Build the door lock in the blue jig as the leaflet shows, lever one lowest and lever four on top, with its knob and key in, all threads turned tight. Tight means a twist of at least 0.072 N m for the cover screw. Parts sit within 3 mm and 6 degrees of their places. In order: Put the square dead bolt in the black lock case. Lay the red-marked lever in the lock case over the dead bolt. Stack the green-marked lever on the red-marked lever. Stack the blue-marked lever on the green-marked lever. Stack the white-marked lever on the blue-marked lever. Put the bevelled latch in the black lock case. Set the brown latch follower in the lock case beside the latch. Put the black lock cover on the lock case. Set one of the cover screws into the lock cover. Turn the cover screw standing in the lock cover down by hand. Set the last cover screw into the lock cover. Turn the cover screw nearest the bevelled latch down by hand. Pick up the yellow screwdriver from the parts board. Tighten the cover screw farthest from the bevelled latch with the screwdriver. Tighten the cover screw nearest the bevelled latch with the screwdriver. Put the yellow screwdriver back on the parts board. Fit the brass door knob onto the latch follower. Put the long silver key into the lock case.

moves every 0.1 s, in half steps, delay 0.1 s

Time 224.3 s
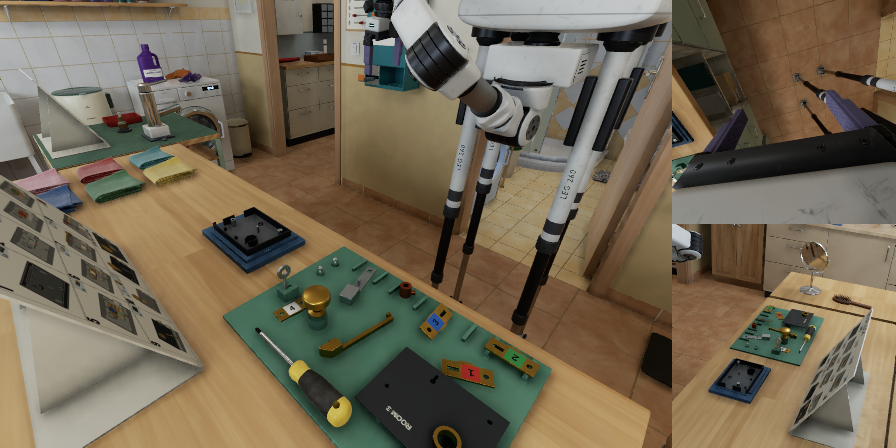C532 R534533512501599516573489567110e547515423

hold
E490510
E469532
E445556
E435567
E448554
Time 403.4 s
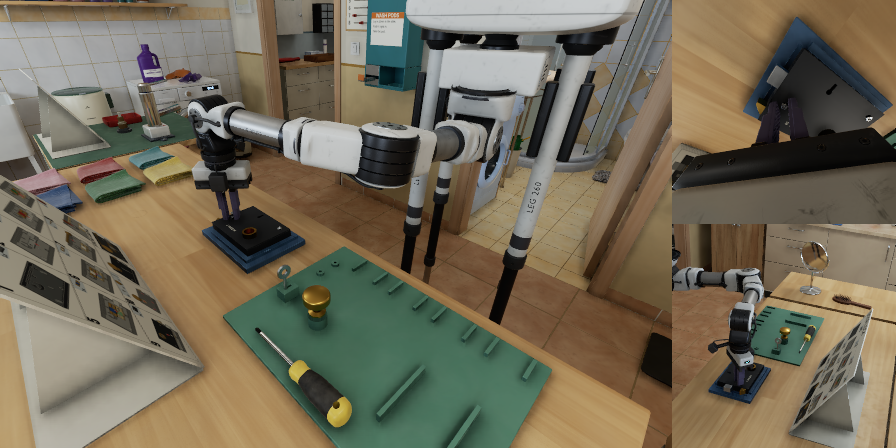C532 R439599418500600500598499521014e519544375

R499500501499388501500
R500500500500388500500
R500500500500388500500
R500498500500388500500
R500500500499388501500
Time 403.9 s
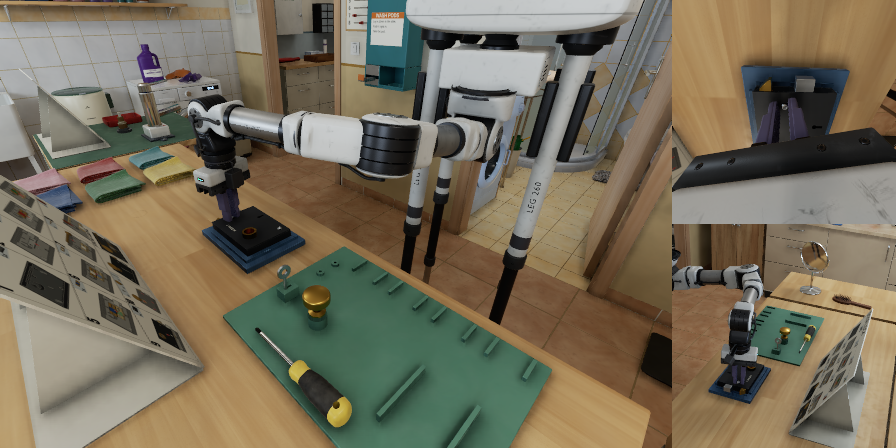C532 R439599418500600500534500594014e519541375

R500500500500388500500
R500500500500388500500
R500500500500386500500
R501500501499386499500
R500498500499388499500
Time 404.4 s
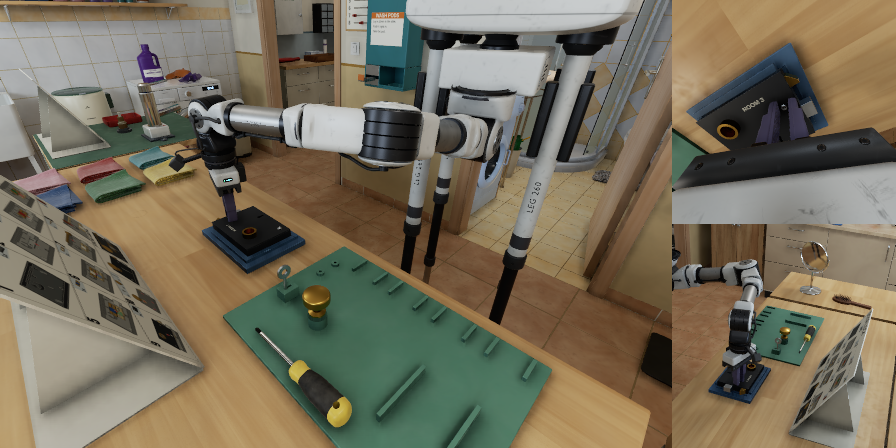C532 R439599418500600500437500578014e520536376

R499500501500388500500
R500500500499388501500
R501500501497388500500e502486504
R500500500499388499500
R500500500500388500500
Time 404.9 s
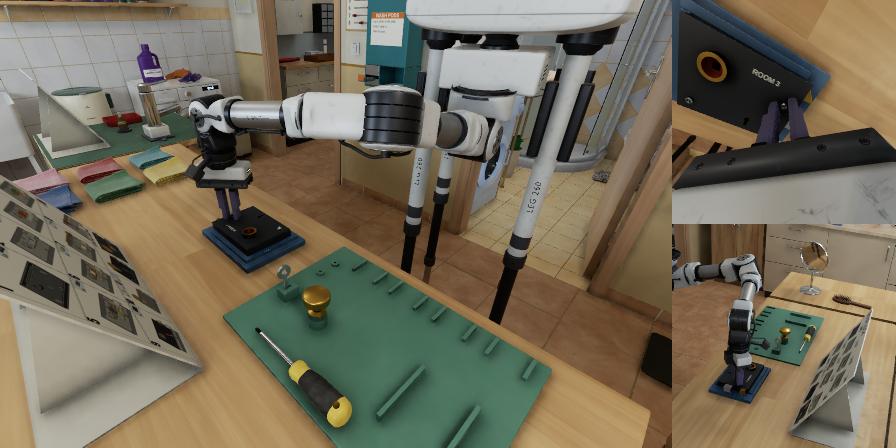C532 R439599418500600500401500488014e520532378

R500500500500412500500
R500498500500454500500
R500500500
hold
hold
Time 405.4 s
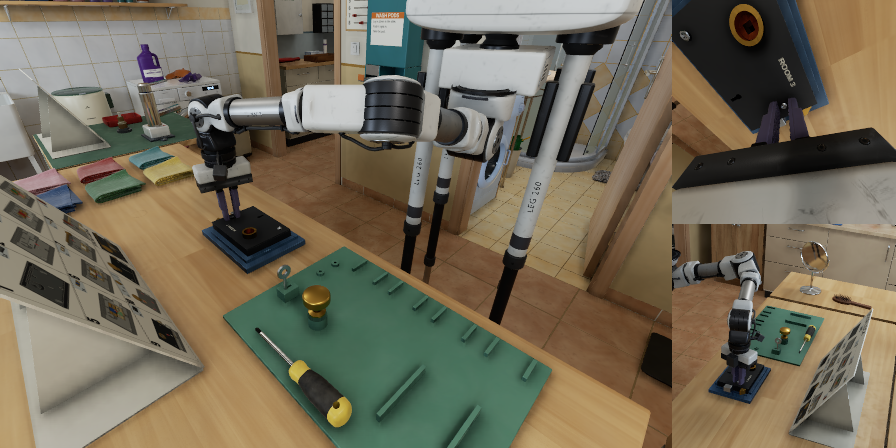C532 R439599418500600500414500450014e520530378

R500500500500502500486
hold
R500500500500500500500
hold
hold
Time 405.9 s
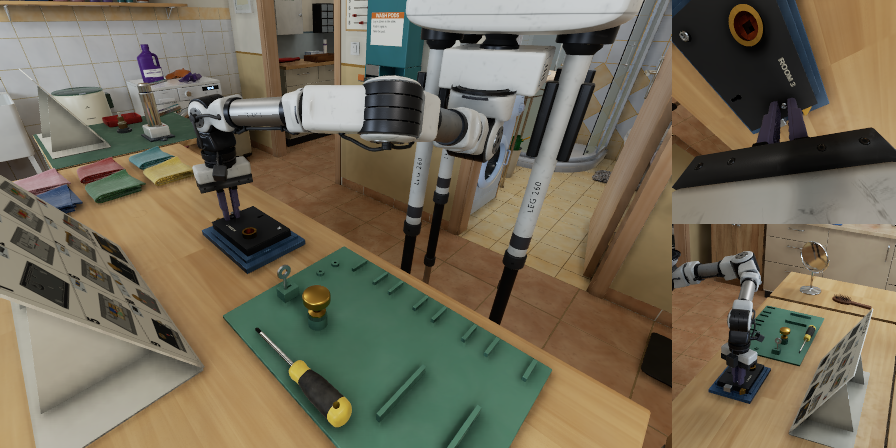C532 R439599418500600500413500450008e520530378

hold
R500500500500524500500
R500500500500568500500
R499500499500600500500
R499500499500610500500
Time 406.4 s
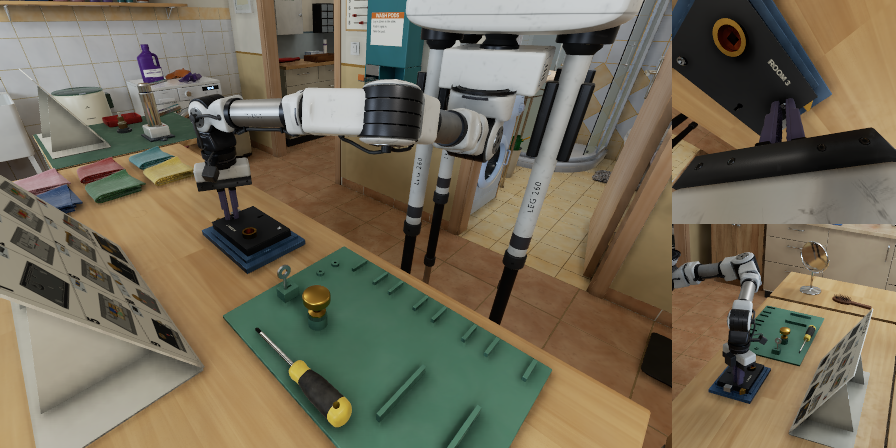C532 R440599418500600500401500489008e520532378

R499500499501612501500
R499500499501612501500
R499500499501612501500
R499500499500612500500
R499500499500612500500
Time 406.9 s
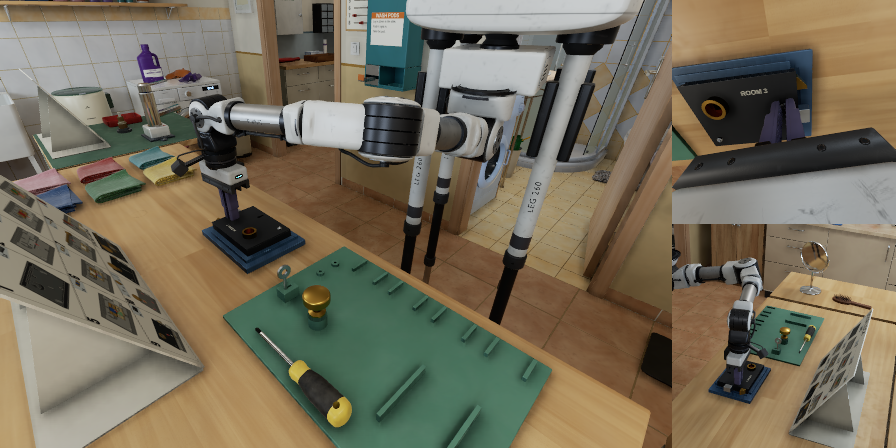C532 R440599418500600500438500579008e520537376

R499500499500612500500
R499500499501612501500
R497500500501612501500
R497500500501612501500
R497500500500614500500
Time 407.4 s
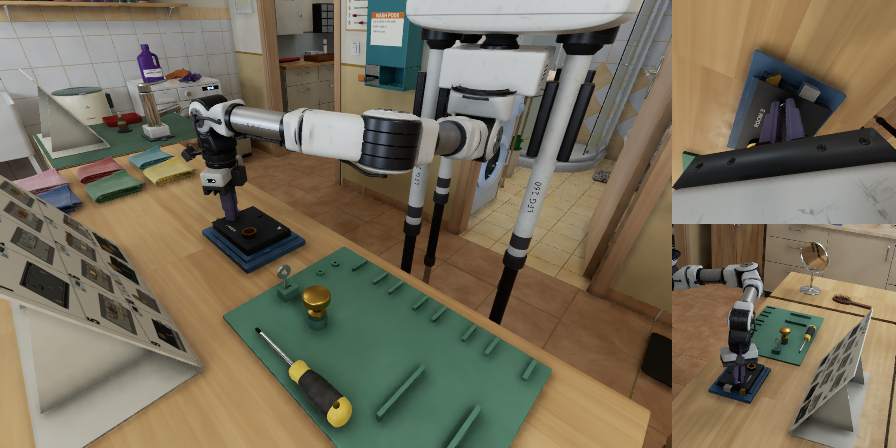C532 R440599418500600500534500594008e520541375

R497500500500614500500
R497500500501612501500
R497500500503612500500
R497500500501612499500
R499500501500612500500
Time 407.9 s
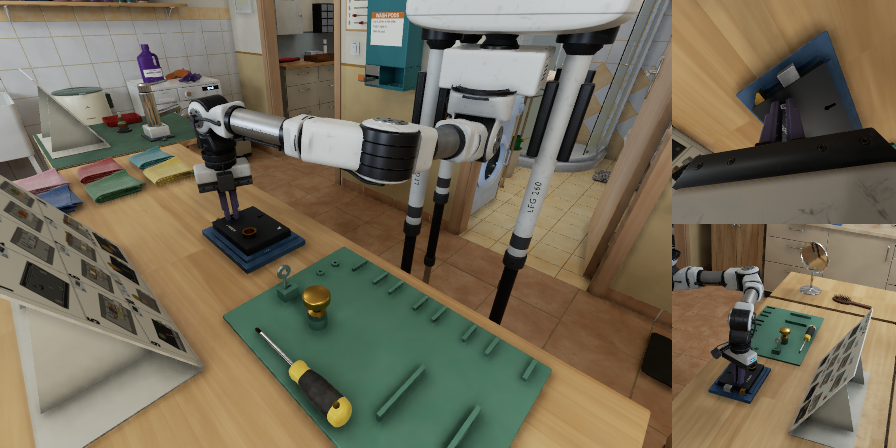C532 R440599418501600500598499521008e519544375

R500500500501612501500
R500500500501614501500
R500500500500614500500
R500500500500612500500
R500500500501612499500
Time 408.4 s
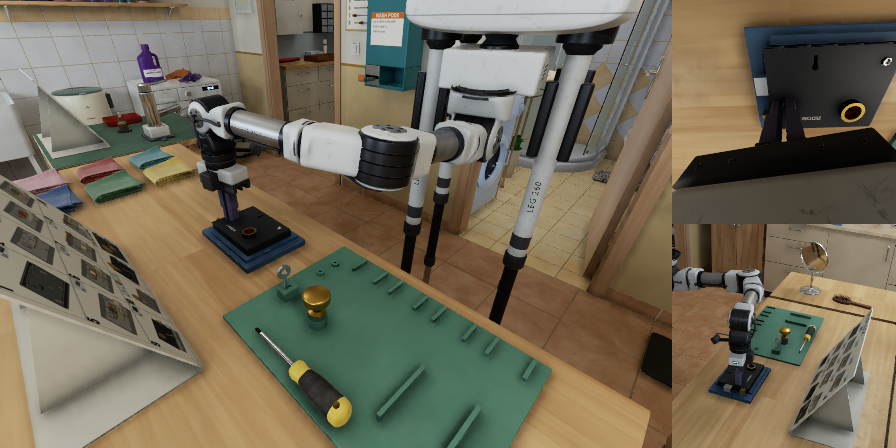C532 R439599418500600500569500428008e519546374

R500500500501612499500e496514502
R501500499500612500500
R501500499500588500500
R501500499500546500500
hold
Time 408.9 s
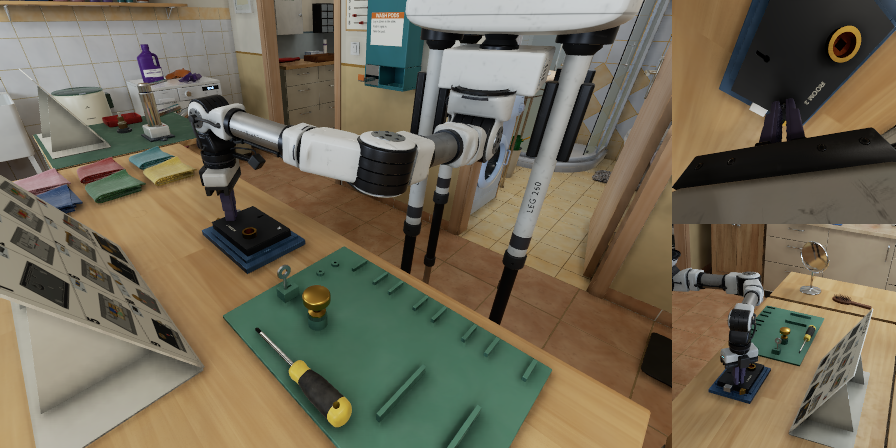C532 R439599418500600500496500400008e518549374

hold
hold
R501500499500498500510
R501500499500498500507
hold
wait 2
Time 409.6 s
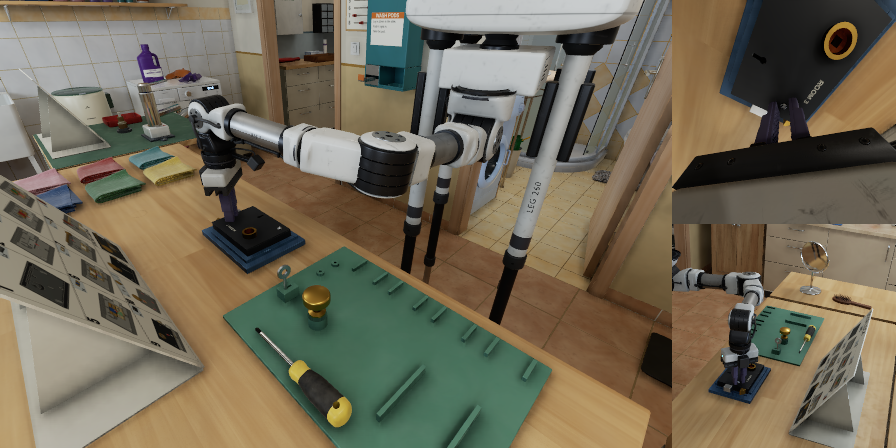C532 R439599418500600501495501400018e519549374

hold
hold
hold
R503480497498492496531
R508458488500480492500
R525442465502464483500
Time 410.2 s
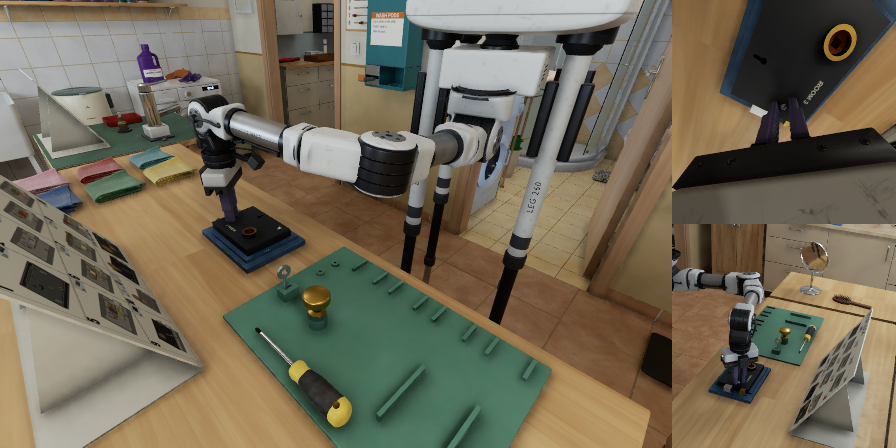C532 R440596417502600500499500400015e518546375

R541442437502450477500e525452488
R553458415505442474500e543440478
R559474407508440474500e553452470
R561488404512440476500e554482463
R559494404515440476500e553504462
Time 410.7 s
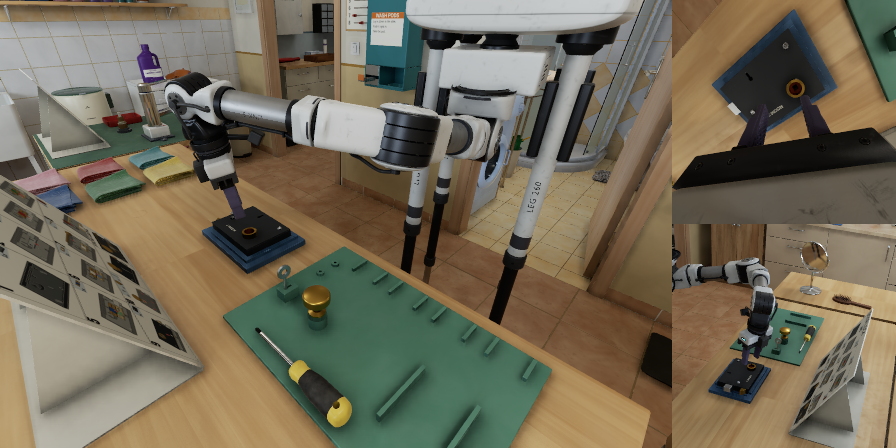C532 R452585398520597510545500411046e529536369

R557500405516440477500e556500465
R556498407518440478500e557494469
R554496405519440483500e563498469
R554498405522440485500
R552498405525440488500
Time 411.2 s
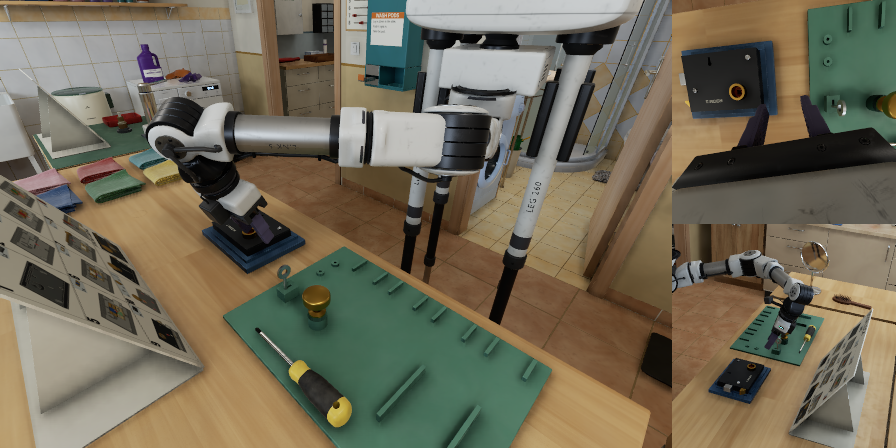C532 R467585374523589539586500448046e545537360

R550498407525440491500
R549496405525440494500
R547496404527440495500
R544496404527442498500
R543498406525442499500
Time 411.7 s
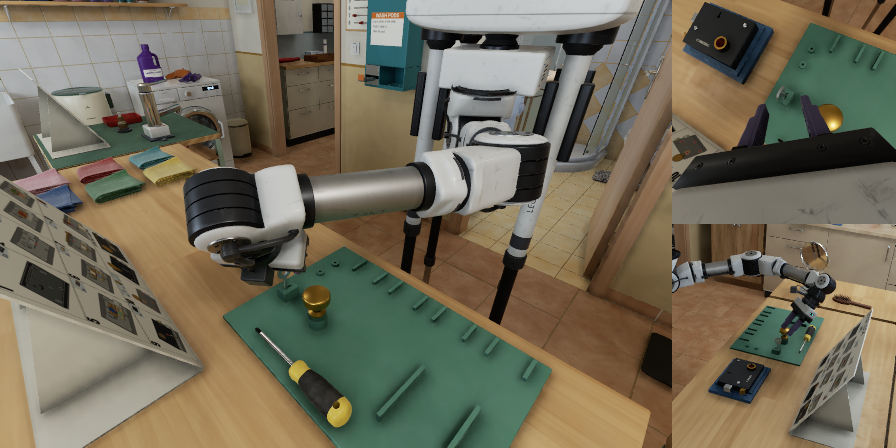C532 R480583349499575566600501501046e561545353

R540498411524446504500e552522486
R535500417521450507500
R531506427519456507500
R525512436516462507500
R521518446513468507500
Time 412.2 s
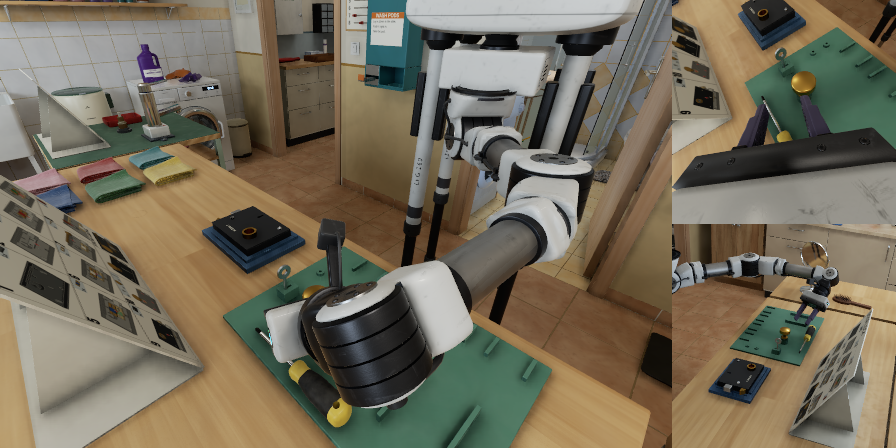C532 R489584327464560571589500545046e573552351

R516522454510470507500
R511530466510472507500
R508534474507476507500
R502536486506482506500
R500532494503486503500
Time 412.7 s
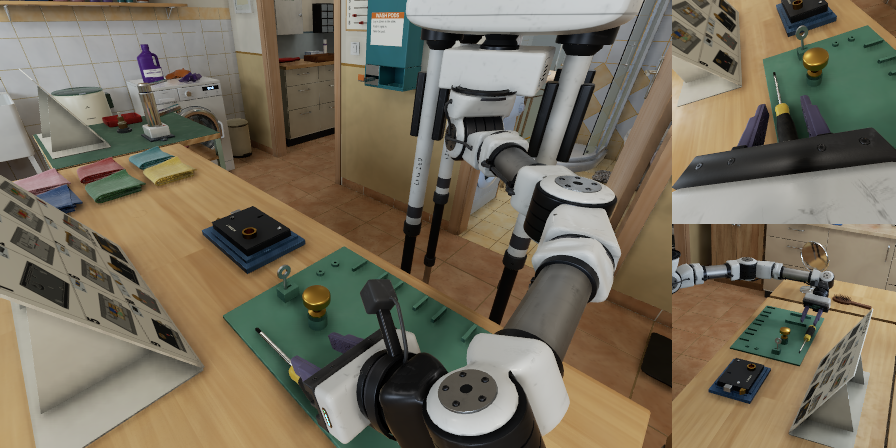C532 R493591317444551565576500566046e582560350

R499520499
hold
hold
hold
hold
R498504496
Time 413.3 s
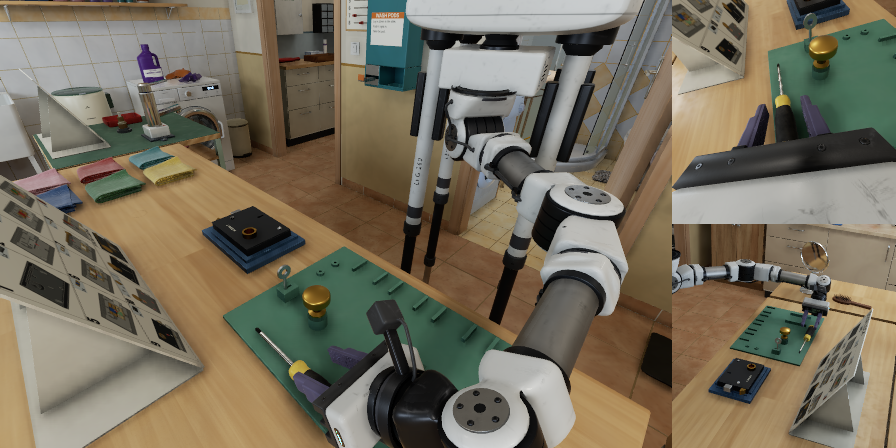C532 R493594317440550563573500569046e584561350

R496508490
R496516493
R497524497
R500530497
R499530499
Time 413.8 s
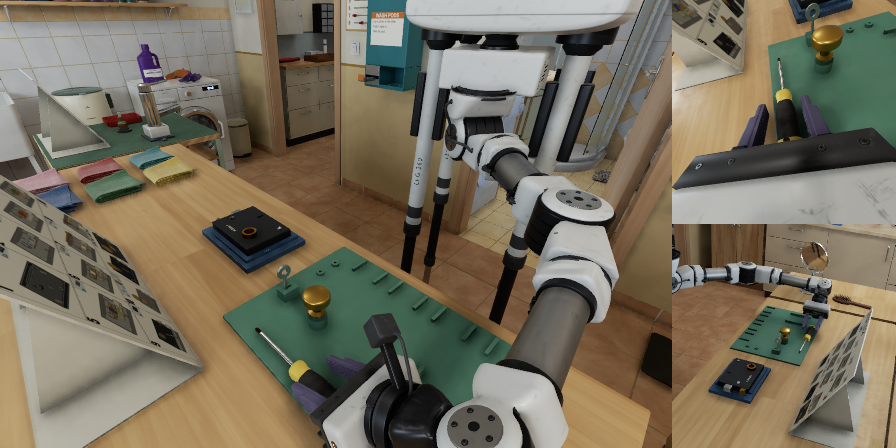C532 R492599315441550563573500569046e581564350

R500528500
R500524500
R500514500
hold
hold
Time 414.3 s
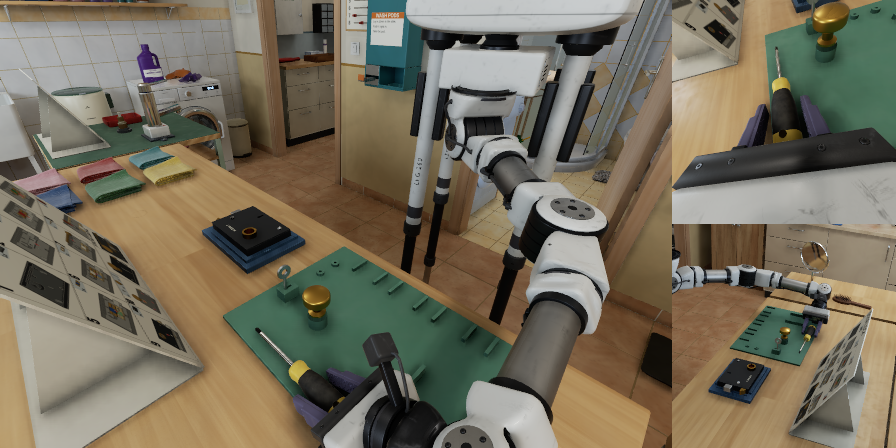C532 R492604315441550563573500569046e581567351

hold
R500500500501498501460
R500500500501498501460
R500500500500500500460
hold
hold
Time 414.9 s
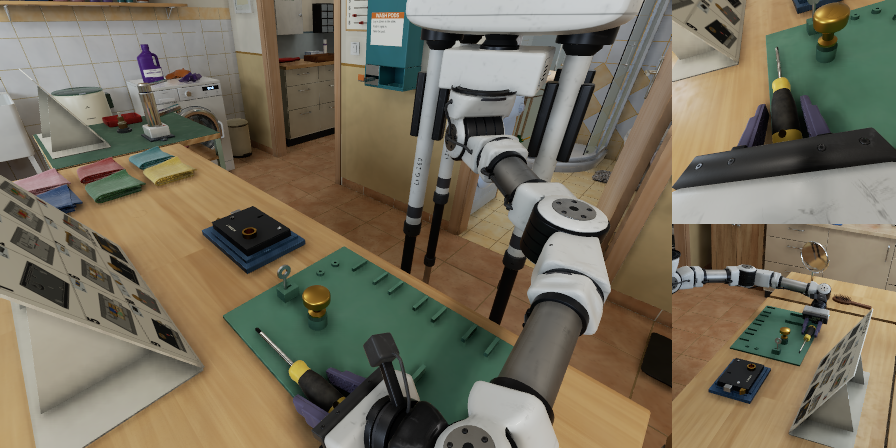C532 R492604315440550562572500569046e581567351

hold
hold
hold
R500500500500500500467
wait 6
R501480501497504497500
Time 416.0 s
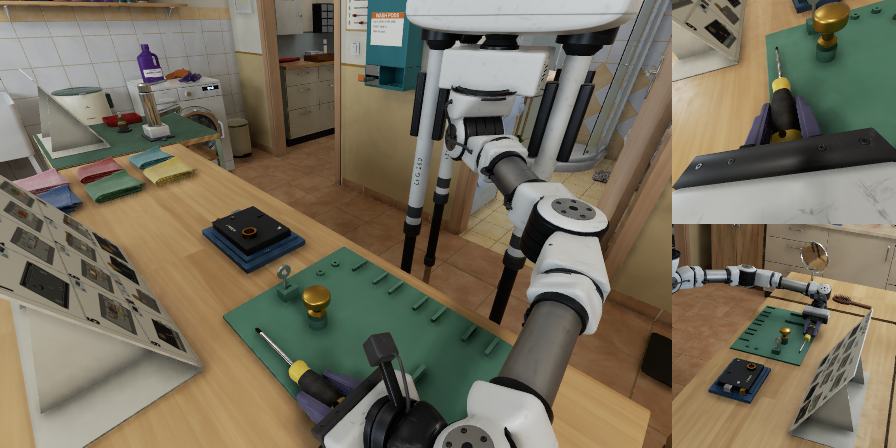C532 R492604315440550562572500569033e581567351

R503456503493508493500
R503424508483516486500
R503406517477526481500e468408502
R499396530471530478500
R497398541468530478500
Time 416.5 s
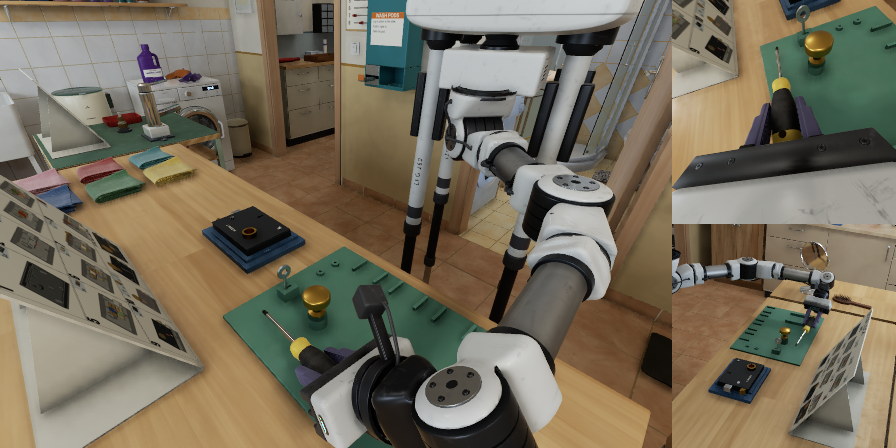C532 R493588318455564562581500558033e576549351

R493404554466530481500
R489412564466530484500
R485424577464532485500
R482434585466532487500
R481444592464530488500
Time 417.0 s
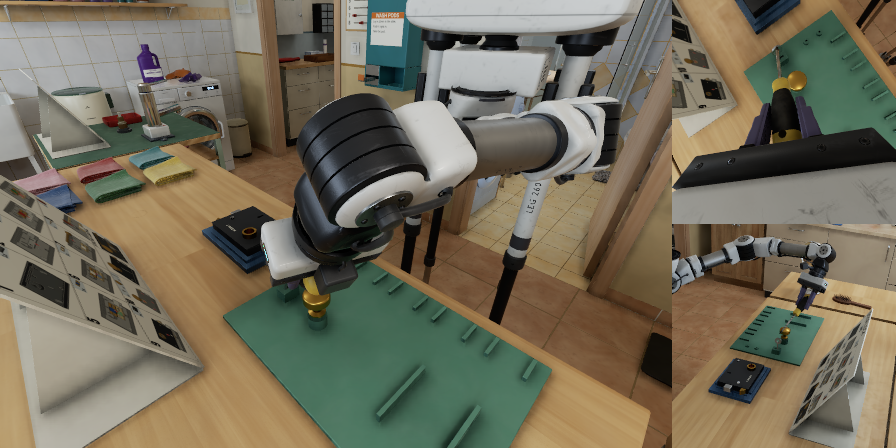C532 R490565334483587546594500533033e574526357

R478452595464530491500e496448521
R475462598463530492500e489474512
R474470600463530495500e479492505
R473476601463530498500e475484512
R471478603462530499500e466486512
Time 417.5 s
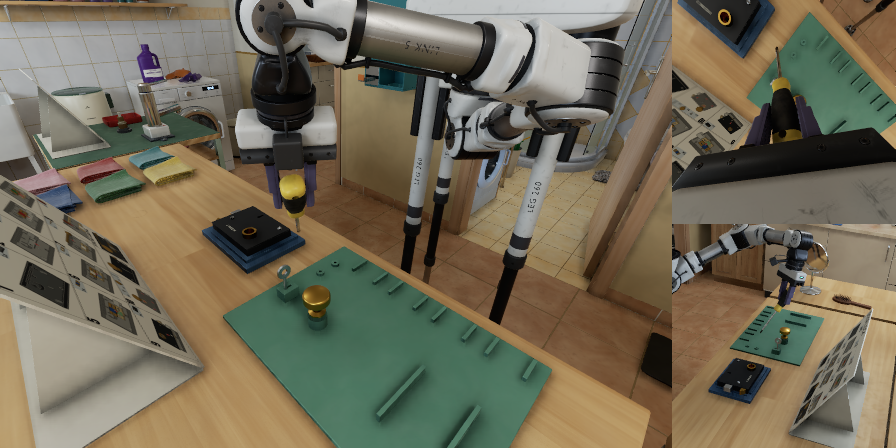C532 R483555360499599517600500506033e571517361

R470482604462530502500e459484514
R468488603463530504500e449492513
R470490598465528505500e448486520
R470494593469526506500e445490520
R472496584472524506500e445498517
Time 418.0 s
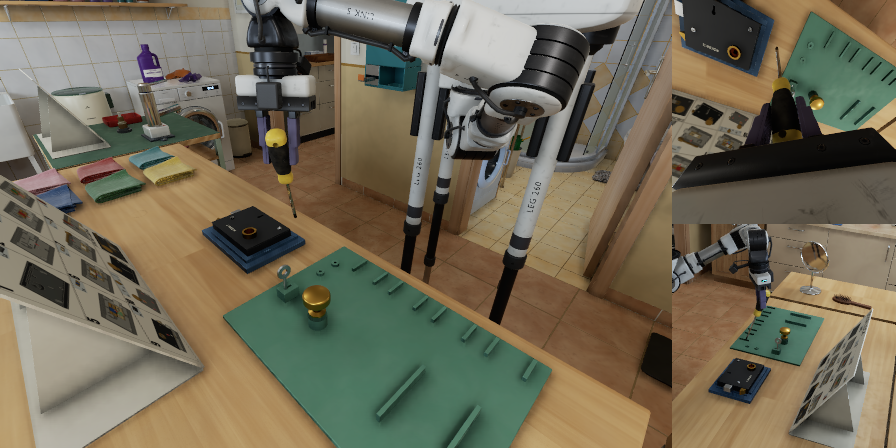C532 R475551386497598483598500480033e558514365

R475500573476522508500e451494520
R480506558479518508500e464488521
R484512548483514506500e472490518
R488522536486512506500e472510506
R489530526489512506500e470528496
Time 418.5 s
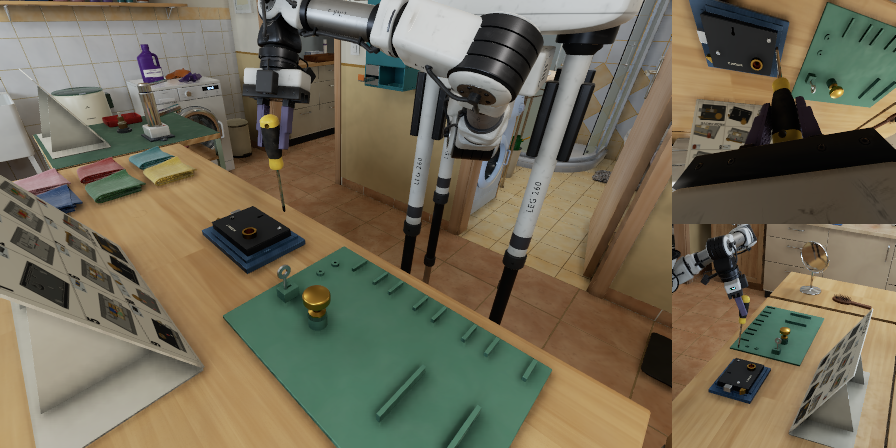C532 R470553403487593465593500464033e548513369

R493532513490510504500e479528493
R497530506492506503500
R499518501
hold
R500500500
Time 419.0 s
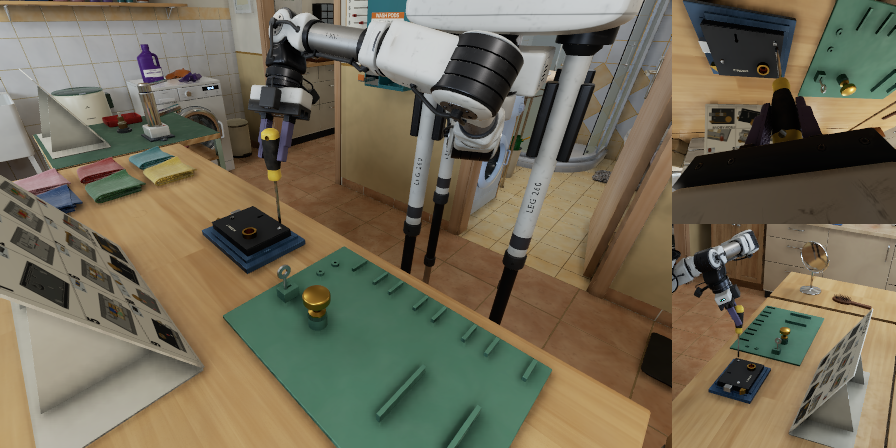C532 R469559405482590460591500458033e546517368

hold
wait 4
R497500503
R497502503499500501500
R499508501
R500510500
